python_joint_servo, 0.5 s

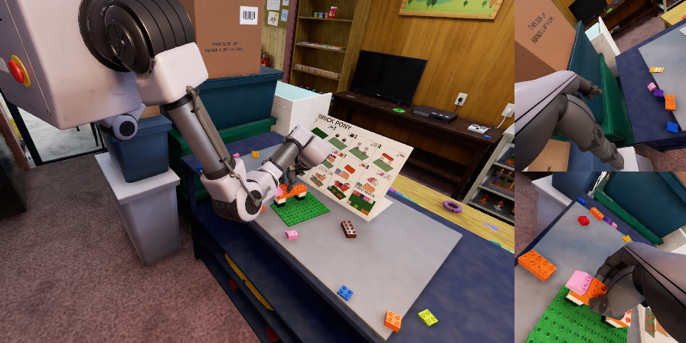R joints 10 18 94 50 -85 -59, 474 -283 100, -1 0 -100, 46 89 0, 25, tips 15 26 124, 22 67 125, 5 67 125, -12 42 56, -28 39 51. L joints 20 2 131 2 -114 1, 470 275 352, 0 0 -100, -100 0 0, 96, tips 15 12 123, 26 -105 124, 5 -106 125, -16 -106 122, -40 -102 103. Torso joints 700. Base. Camera -233 -596 642, 72 45 -53, 56 -83 5
right.servo_j([0.167, 0.308, 1.640, 0.873, -1.482, -1.028])
right.gripper.move(0.025)
right.move_thumb(0.015, 0.026, 0.124)
right.move_index(0.022, 0.067, 0.125)
right.move_middle(0.005, 0.067, 0.125)
right.move_ring(-0.012, 0.042, 0.056)
right.move_little(-0.028, 0.039, 0.051)
left.servo_j([0.357, 0.026, 2.280, 0.028, -1.991, 0.019])
left.gripper.move(0.096)
left.move_thumb(0.015, 0.012, 0.123)
left.move_index(0.026, -0.105, 0.124)
left.move_middle(0.005, -0.106, 0.125)
left.move_ring(-0.016, -0.106, 0.122)
left.move_little(-0.040, -0.102, 0.103)
torso.move(0.700)
base.move(0.000, 0.000, 0.000)

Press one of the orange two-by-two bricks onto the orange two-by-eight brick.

right.servo_j([0.166, 0.304, 1.640, 0.867, -1.482, -1.029])
right.gripper.move(0.011)
right.move_thumb(0.019, 0.061, 0.110)
right.move_index(0.020, 0.048, 0.119)
right.move_middle(0.005, 0.049, 0.117)
right.move_ring(-0.011, 0.041, 0.056)
right.move_little(-0.027, 0.039, 0.052)
